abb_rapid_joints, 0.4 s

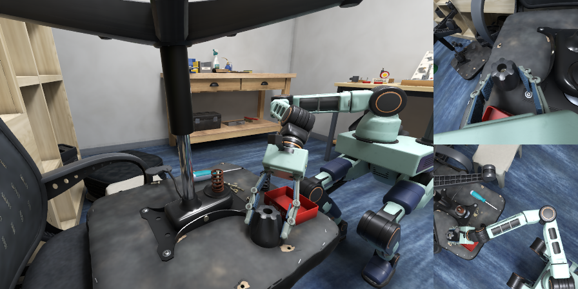R joints 53 96 90 110 60 -51 34, 669 116 576, 63 38 -68, 52 -85 1, 66. Torso joints 16. Base. Camera 942 390 886, -45 -83 -33, -88 47 0
MoveAbsJ [52.8,96.1,90.5,110.1,59.7,-51.0,33.7], vmax, fine, tool0;
g_MoveTo 65.9;
Set_torso [15.7];
Set_base [0.0,0.0,0.0];

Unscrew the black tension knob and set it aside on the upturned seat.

MoveAbsJ [52.6,96.1,90.1,110.0,59.4,-51.2,33.7], vmax, fine, tool0;
g_MoveTo 56.3;
Set_base [0.1,0.1,0.0];
